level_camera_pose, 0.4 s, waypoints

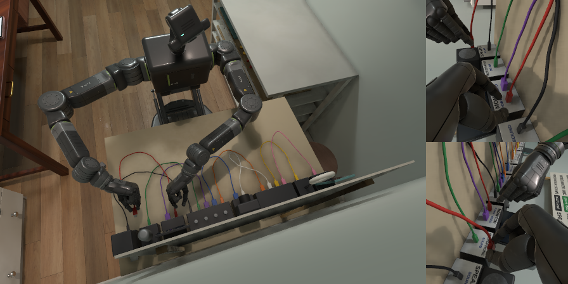R -250 903 144, 24 63 -74, 96 -3 29, 4, tips 16 33 125, 16 59 127, 7 45 62, -10 43 56, -22 42 51. L -81 935 164, 18 64 -74, 96 4 26, 7, tips 16 -33 124, 16 -64 126, 6 -45 64, -10 -42 56, -22 -42 51. Base. Camera 997, 5 90 43, 100 -6 0
R437726286524563426596497529004t500500500i500500500m500500500r500500500l500500500 L480734291518564426596504526007t500500500i500500500m500500500r500500500l500500500 B500500500

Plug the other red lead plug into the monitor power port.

R463728292524562426596497529000t501511497i502489497r500500501 L501730302519564426596503527005t499500500i500501500m500501508r500503508l501502507
